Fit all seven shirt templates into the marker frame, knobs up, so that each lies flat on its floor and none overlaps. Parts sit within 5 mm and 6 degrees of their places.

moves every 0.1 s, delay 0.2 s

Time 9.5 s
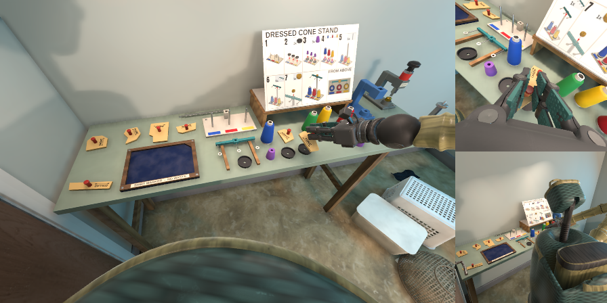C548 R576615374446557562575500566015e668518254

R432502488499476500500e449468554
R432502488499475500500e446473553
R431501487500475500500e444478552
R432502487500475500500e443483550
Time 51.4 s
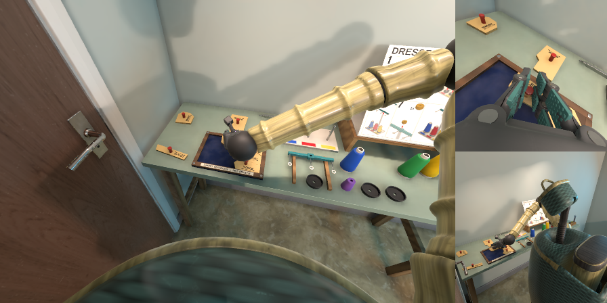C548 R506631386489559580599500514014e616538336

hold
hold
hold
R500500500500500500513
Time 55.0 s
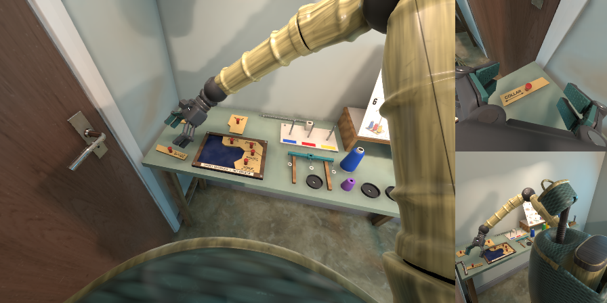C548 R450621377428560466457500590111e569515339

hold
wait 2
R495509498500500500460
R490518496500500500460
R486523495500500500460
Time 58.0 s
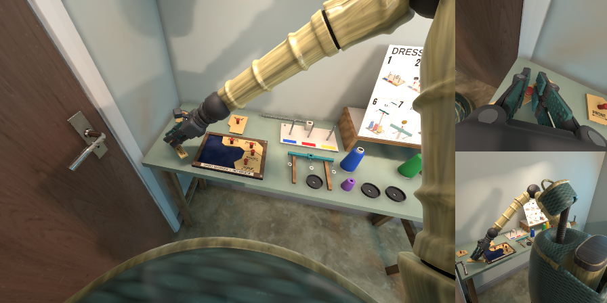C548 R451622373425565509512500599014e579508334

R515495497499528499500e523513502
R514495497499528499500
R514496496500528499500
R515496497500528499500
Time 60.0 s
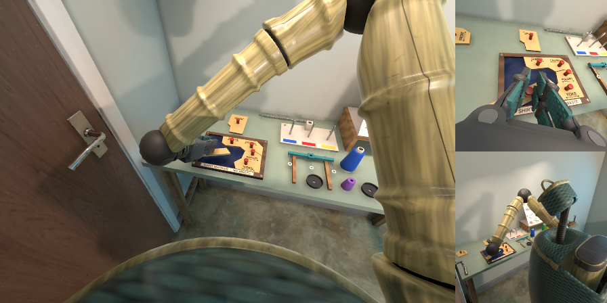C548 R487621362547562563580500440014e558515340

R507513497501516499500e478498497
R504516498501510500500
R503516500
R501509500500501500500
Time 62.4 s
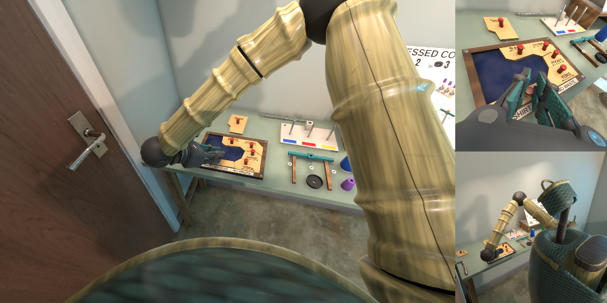C548 R492632360565560547559500419014e545519342

hold
hold
R500500499500500500513
hold
R500500500
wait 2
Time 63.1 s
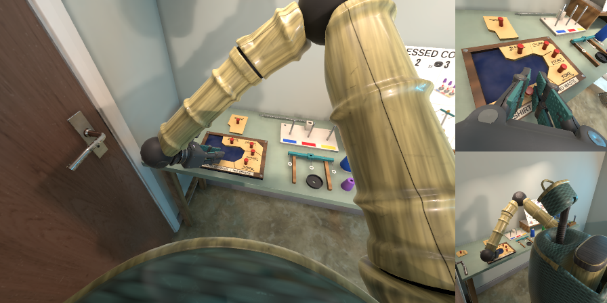C548 R492632360565560547559500419014e545519342

hold
hold
hold
R500493500
R500483500
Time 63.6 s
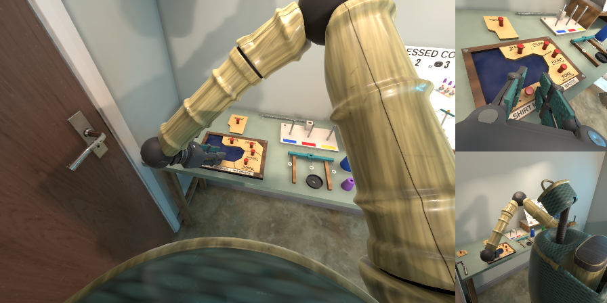C548 R492632360565560547559500419027e545519342

R498474502500498500540
R494470507500494500540
R489472515500488500540
R485477524501481499540
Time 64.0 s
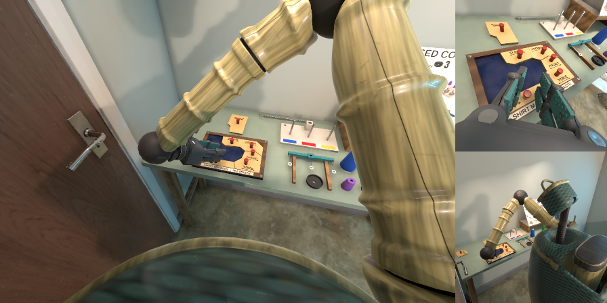C548 R491626360564560548560500420027e547515340

R483483530501477499540
R482487533501475500540
R482490534501473500522
R482493534501473500500
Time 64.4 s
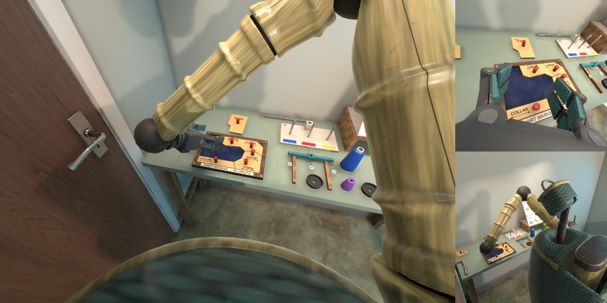C548 R485616370551560562578499437090e551508336

R482494534501473500500
R482496534501473500500
R482497533501473500500
R482498532500473500500
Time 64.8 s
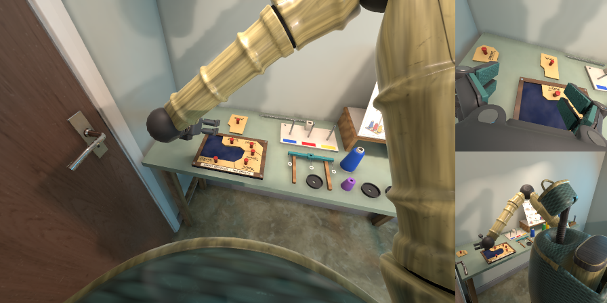C548 R478612384524559577596499471112e560507335

R482500533500473501500
R482501533501473501500
R483503532501473501500
R483504533500473500500
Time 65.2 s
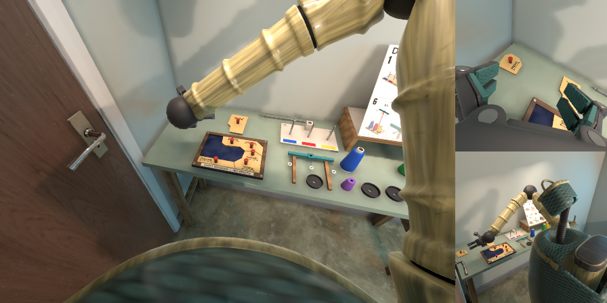C548 R470611399493559581600499510112e572510336

R483506533500473501500
R481509532500474501500
R482513530500478501500
R484516525500483501500
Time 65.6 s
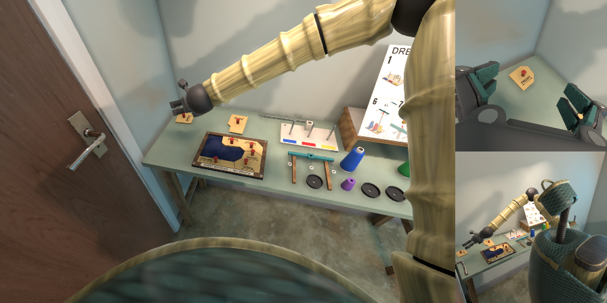C548 R462612413462558572588499547112e580517339

R487516519500489501500
R491514512
R494510506500498500500
R496504502
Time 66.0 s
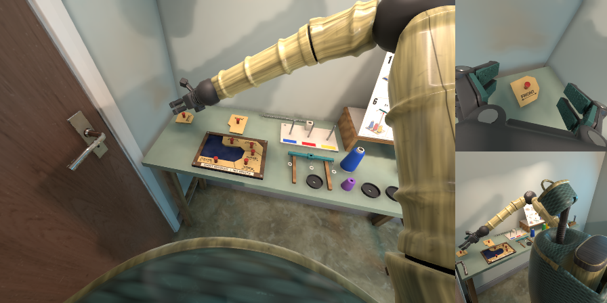C548 R455618424445558560574500568112e579524343

hold
R500500500
hold
hold
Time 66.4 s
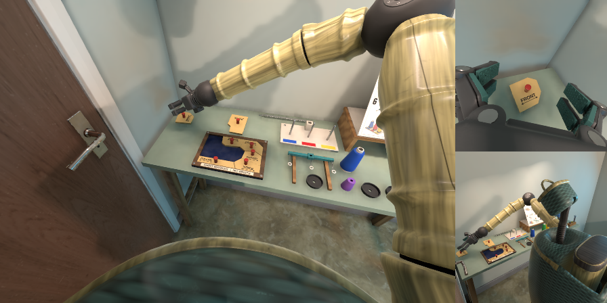C548 R453620426444558559572500569112e577526344

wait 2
R497509504500500500460
R493519508500500500460
R491525510500500500460
R492523510500500500460
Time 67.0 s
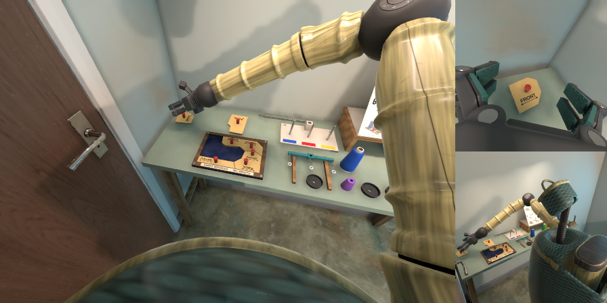C548 R452623427444558559572500569108e576527345

R493517508501500500460
R495513506
R497508503
R497503501
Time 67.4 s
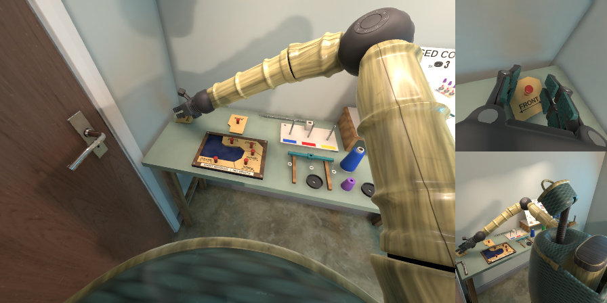C548 R449632431444558559572500569037e573537349

hold
hold
R500500500500500500472
hold
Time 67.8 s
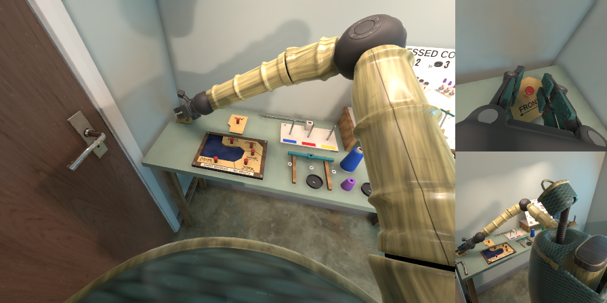C548 R448633432444557559572500569036e572539350

hold
hold
hold
hold
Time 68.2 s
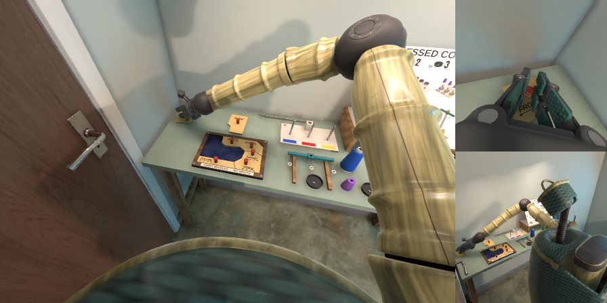C548 R448633432444557559572500569014e572539350

R501487499500501500500
R503474497500503500500
R511466489500509500500e503467487
R520467479500516500500e510467485
R528474473500522500500e512473486
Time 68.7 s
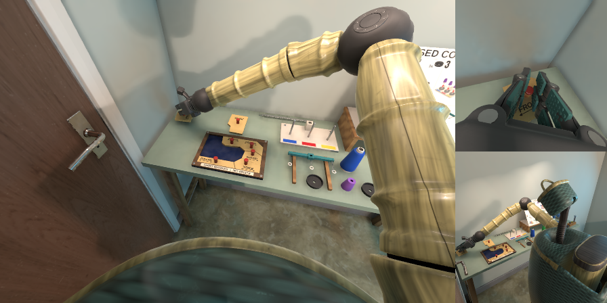C548 R449628431445557561574500568014e572535348

R532482469500526500500e508477488
R533488466500528500500e501479489
R534491467500528500500e495480490
R535494467500528500500
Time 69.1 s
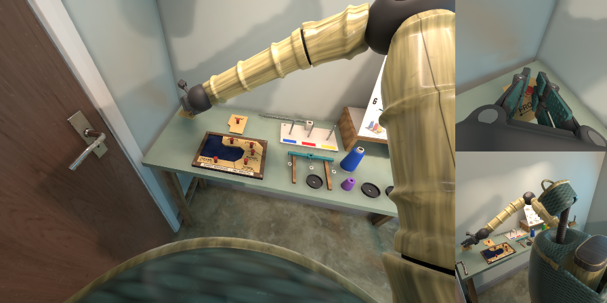C548 R459617420464557574590500543014e577523343

R535495466500529499500
R535497466499529499500
R534498466499528499500
R534500465500528500500
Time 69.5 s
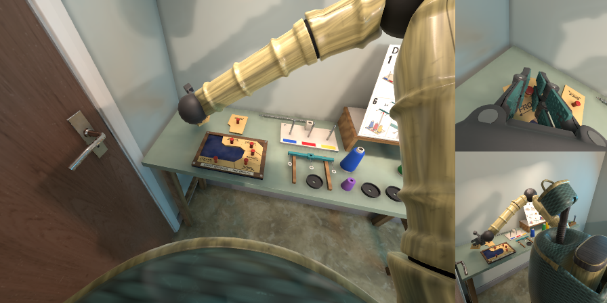C548 R474614406497557582600501504014e575515339

R534501465500529500500e483492498
R533503465500529499500
R534506465499529499500
R533513466499528500500
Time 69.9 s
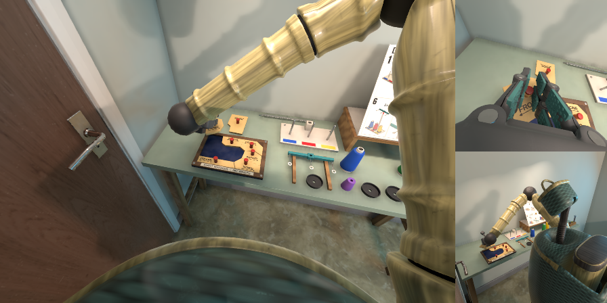C548 R489614391529557577593501464014e570511337

R531519469500525500500
R523525476500520499500
R515527484499513499500
R507524491499507500500
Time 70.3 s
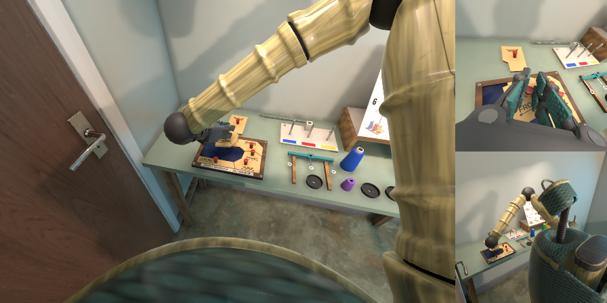C548 R503618377556558560573501431014e567514339

R503518496500503500500
R501510499
hold
hold
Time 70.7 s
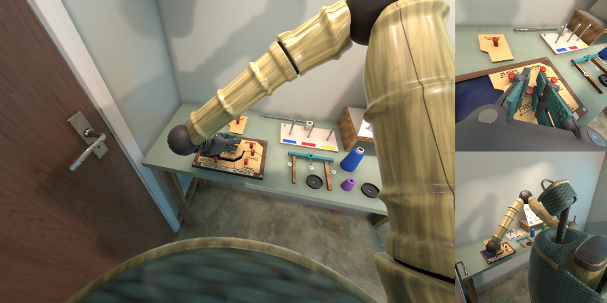C548 R507628372563557552564500423014e564520343

hold
hold
hold
hold
hold
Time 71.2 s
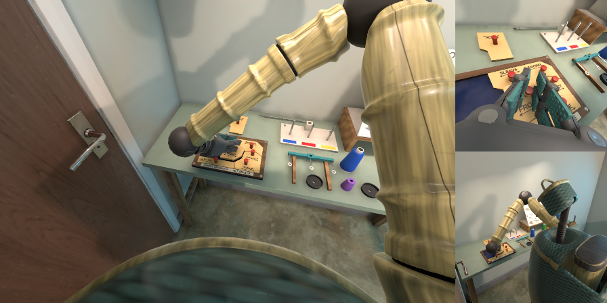C548 R507629372563557552563500423014e564521343

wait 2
R500500499
R500502499
R500504499
R500505500
R500505500
R500504500
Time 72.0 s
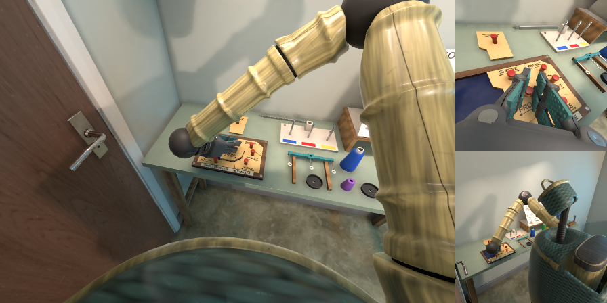C548 R508630372563557552563500423014e564521344

R500504500
R500503500
R500502500
hold
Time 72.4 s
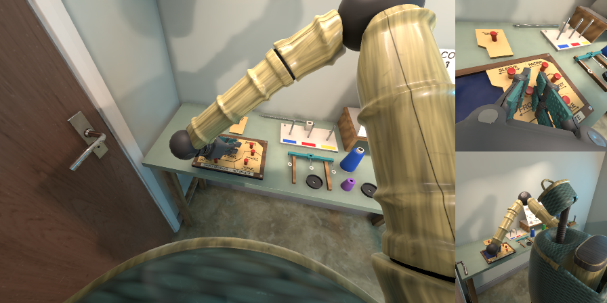C548 R508632372563557552563500423014e564523344

hold
R500500500500500500513
hold
hold
hold
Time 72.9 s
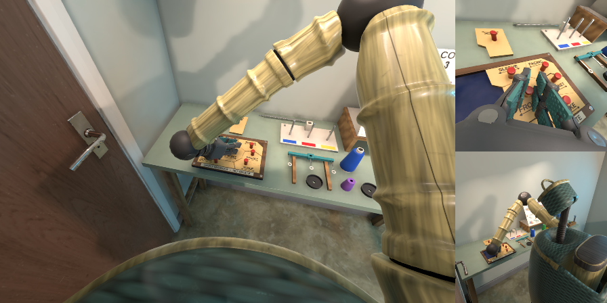C548 R508633372564557552563500423015e563523344

R500494500
R500483500
R499475501500501500540
R498471504500501500540
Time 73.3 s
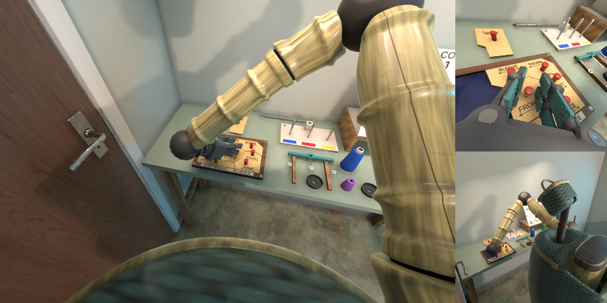C548 R508632372564557552563500423027e564522344

R496472514500503500540e496476486
R496475527500506500540e486476486
R495480538500509500539e485488493
R495486545500510501500e489504503
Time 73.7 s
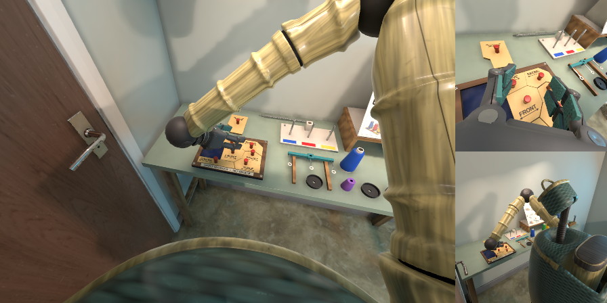C548 R507620375564557551562500421072e565514340

R496492548500511501500
R496495549500511500500
R496498547500510500500
R497503545501509500500
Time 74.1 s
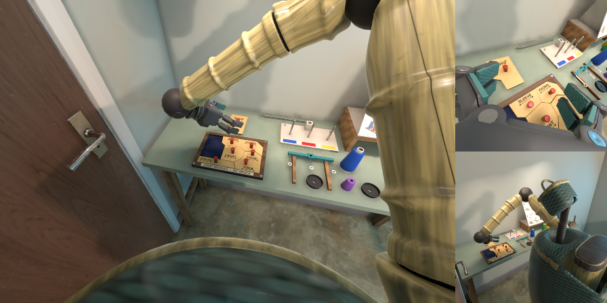C548 R505614393571558540549500413112e559514339

R501508539501507500500
R505515529501505500500
R508516518501503500500
R508515509
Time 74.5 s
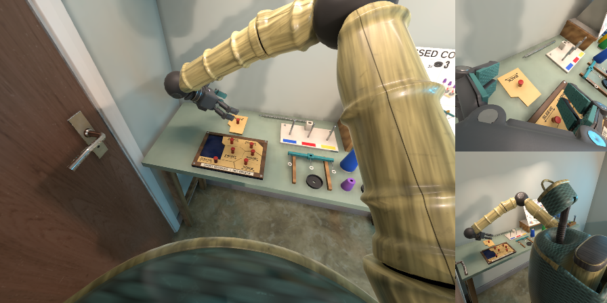C548 R504614412576559529536499407112e552523344

R506510504
hold
hold
hold
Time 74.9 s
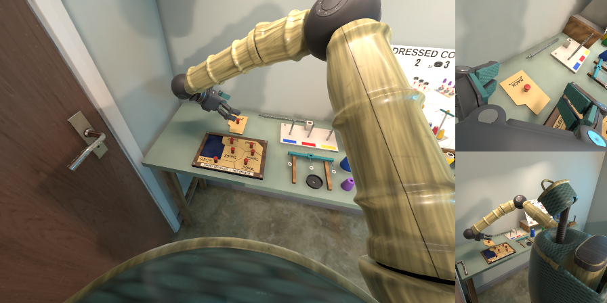C548 R507620417576559527533500406112e552528347

hold
hold
R501500500
hold
R499500500
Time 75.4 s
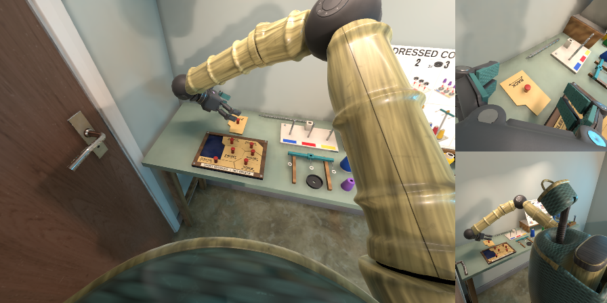C548 R507620417576559527534500406112e552528347

hold
hold
R505509501500500500460
R510520502500500500460
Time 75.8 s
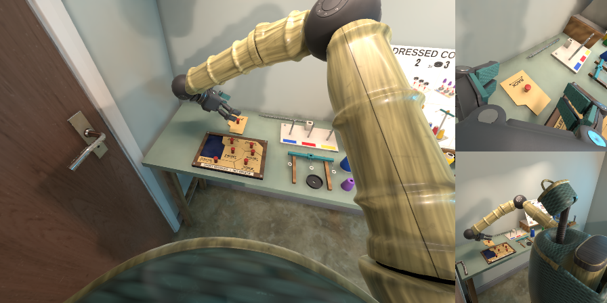C548 R507621417576559527534500406112e552528347

R513525504500500500460
R512524504500500500460
R510519503500500500463
R508513502
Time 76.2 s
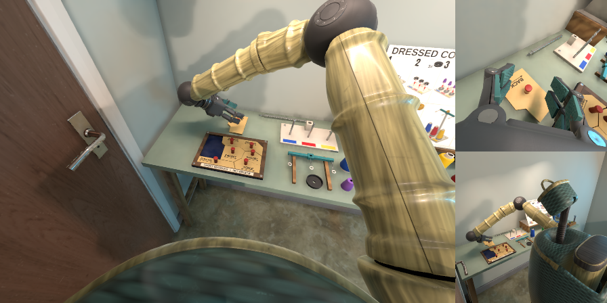C548 R511629419576558527533500406062e553532348

R505507501
R502503500
hold
R501500500500500501471
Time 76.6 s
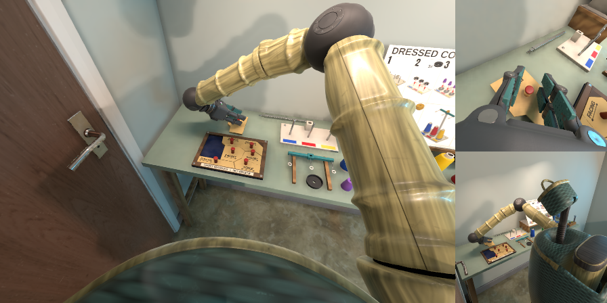C548 R514634420577558527533500406036e555535350

hold
R500500500500500500500
hold
hold
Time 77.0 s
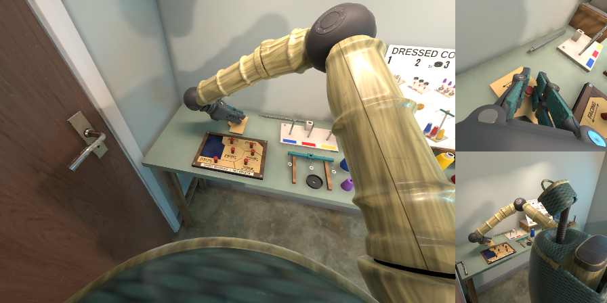C548 R514634420576559527533500406015e556535350

hold
R499487499500499500500
R498475498500496500500
R497470496500490500500
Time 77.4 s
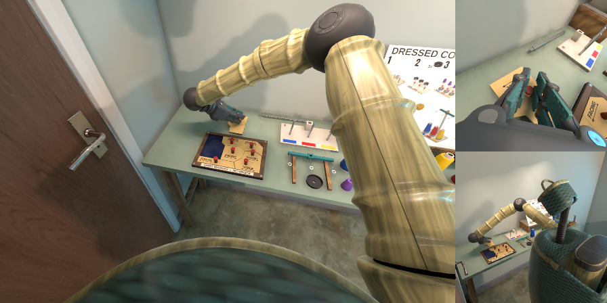C548 R514634419576559527534500406015e555535350

R495474493500483500500
R493481492500477500500
R491486491500474500500
R491490490499473500500
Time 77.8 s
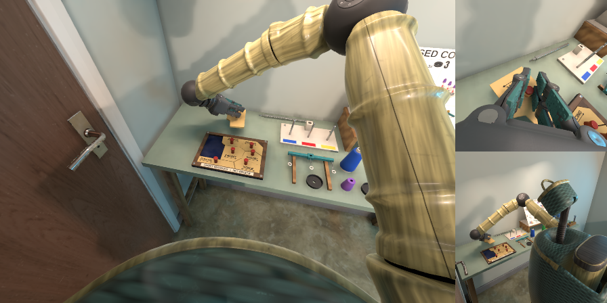C548 R512622418570559541551500414015e559525345

R491493490499472500500
R492495490500472500500
R491496489500472500500
R491496489500473500500
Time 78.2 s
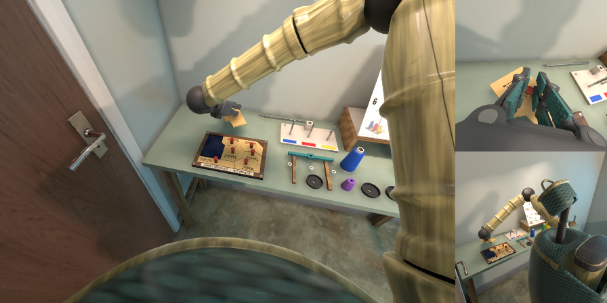C548 R508618413547559566581500442015e569514339

R491497489499473501500
R491497489499472501500
R492497489500472500500
R492498489500472500500
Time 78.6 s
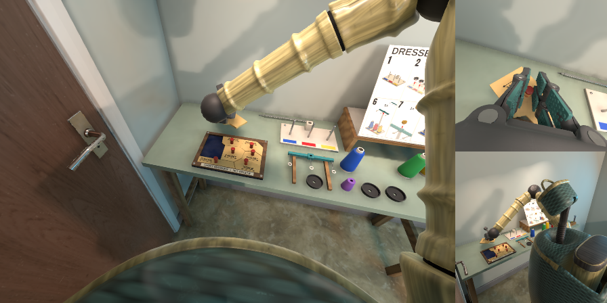C548 R504617409517559579598500479015e582509334

R491499489499472500500
R491499489499472500500
R492498489500472501500
R493499488500472501500
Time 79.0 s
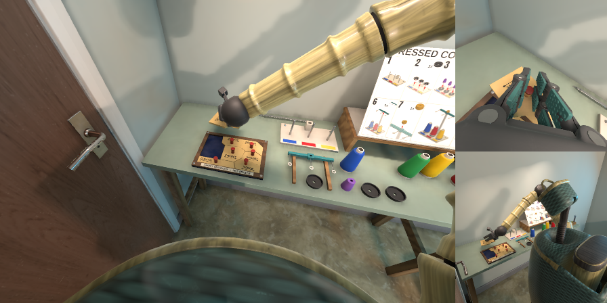C548 R500616404484559579598500520015e598509329

R493500489500473500500
R492500489500473500500
R491500489499472500500
R492500489499472500500
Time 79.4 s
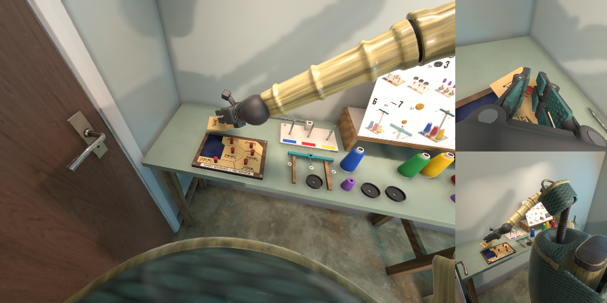C548 R496615398454559566582500557015e613512324

R493500489499472500500
R492501489499472500500
R493501489500472500500
R493501489500472500500
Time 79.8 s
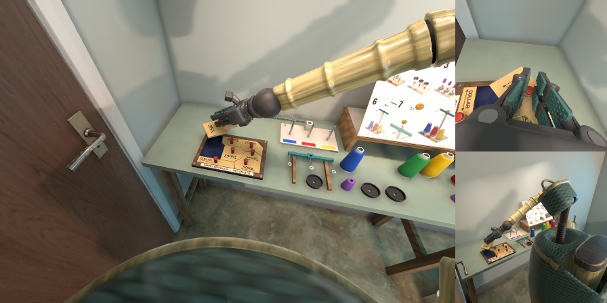C548 R493615393431559541551500586015e619513321

R493502489499473500500e495510510
R492504489499473500500e493514514
R492507489499472500500e488515517
R493509490499473500500
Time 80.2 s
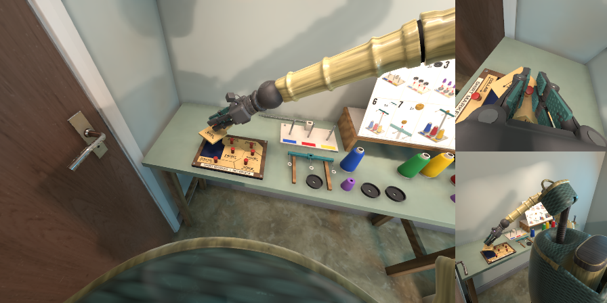C548 R489616387420559510513500599015e618515323

R493512490500475500500
R494519491500479500500
R495523494500484500500
R497522496499490500500
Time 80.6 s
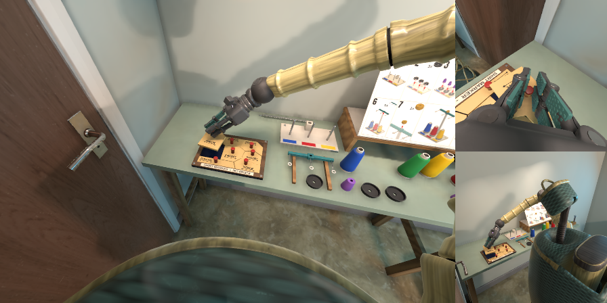C548 R486620382422559479474500596015e612521330

R499516499500496500500
R499509499
hold
R500500500500500500500
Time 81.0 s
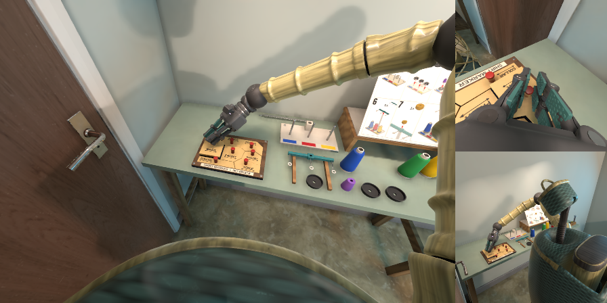C548 R485628381425559469462500592015e607529336

hold
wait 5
R501500500
hold
R501500501
